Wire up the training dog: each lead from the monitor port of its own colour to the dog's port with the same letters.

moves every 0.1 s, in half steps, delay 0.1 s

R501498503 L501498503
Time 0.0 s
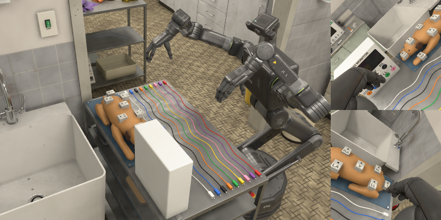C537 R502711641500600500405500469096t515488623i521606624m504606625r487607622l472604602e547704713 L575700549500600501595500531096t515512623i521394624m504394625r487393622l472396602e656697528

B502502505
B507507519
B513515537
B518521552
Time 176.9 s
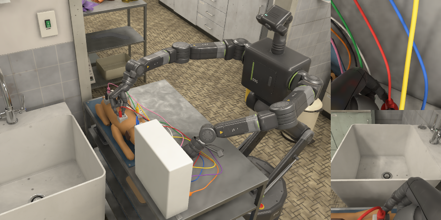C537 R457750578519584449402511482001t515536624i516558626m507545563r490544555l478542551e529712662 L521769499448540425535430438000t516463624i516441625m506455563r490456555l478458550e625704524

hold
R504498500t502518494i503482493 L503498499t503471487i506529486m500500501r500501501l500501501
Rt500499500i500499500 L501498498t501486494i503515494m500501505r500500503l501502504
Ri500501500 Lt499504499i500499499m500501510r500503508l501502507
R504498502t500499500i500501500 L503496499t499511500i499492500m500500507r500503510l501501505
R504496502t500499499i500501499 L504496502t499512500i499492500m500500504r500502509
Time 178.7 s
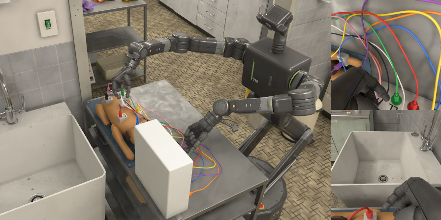C537 R462730589518584449402510482010t515529624i515566625m506543574r490541566l479539560e528703679 L539749522448540425535430438008t516469624i516437624m507456574r490460566l478461559e641683520

R544450524t501510497i501491497m500500499r500500499l500500499 L575474546t501483495i502516495m500500497r500500497l501499498
R537456520t500494502i499505502m500500502r500500501l500500501 L565480536t500499500i500501500m499500500r500499500l501500500
R529468514t500495501 L547484526t499508502i499493502m500500501r500500501
R517482507 L526490514m500500502
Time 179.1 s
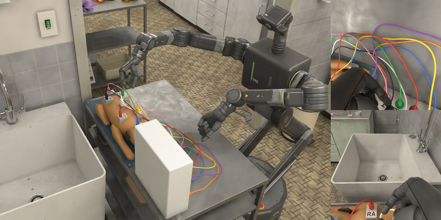C537 R470721594518584449402510482003t516535623i516561624m506543574r490540566l479539559e529700686 L553744531448540425535430438000t516462622i516444623m506456573r490460565l479461559e649678519

hold
Li499498501
hold
hold
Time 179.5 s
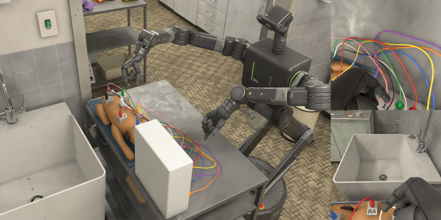C537 R471719594519584449402511482010t515529624i515565626m507543575r490540566l479539560e529699686 L555743532448541425535430438010t515471624i515436625m506456574r490460566l479461559e650678519

L504498500
hold
hold
hold
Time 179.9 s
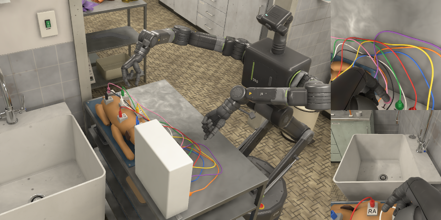C537 R471719594519584449402511482010t515529624i515565626m507543575r490540566l479539560e529699686 L555743532448540425535430438010t515471624i515435626m506456574r490460566l479461559e650678519

hold
hold
hold
hold
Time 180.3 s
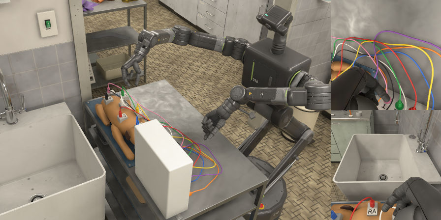C537 R471719594519584449402511482010t515529624i515565626m507543575r490540566l479539560e529699686 L555743532448541425535430438010t515471624i515435626m506456574r490460566l479461559e650678519

hold
hold
hold
hold
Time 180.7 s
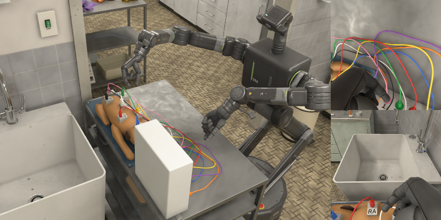C537 R471719594519584449402511482010t515529624i515565626m507543575r490540566l479539560e529699686 L555743532448541425535430438010t515471624i515435626m506456574r490460566l479461559e650678519

done
